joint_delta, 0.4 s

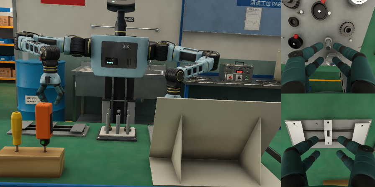R joints 108 76 -114 124 90 -82 -42, 388 -293 126, 0 0 -100, 0 100 0, 39, tips 18 -28 131, 19 27 131, -19 27 131, -19 -27 131. L joints 75 71 -91 122 -103 79 -36, 388 267 53, 0 0 -100, 3 -100 0, 19, tips 18 18 131, 19 -18 131, -19 -17 131, -19 17 131. Torso joints 741. Base. Camera 1563 62 415, -98 4 -19, 4 100 5

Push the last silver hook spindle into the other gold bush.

R500500500500500500500501t500500500i500501500m500501500r500500500 L500500500500500500500488t500493500i500507500m500506500r500494500 B500500500
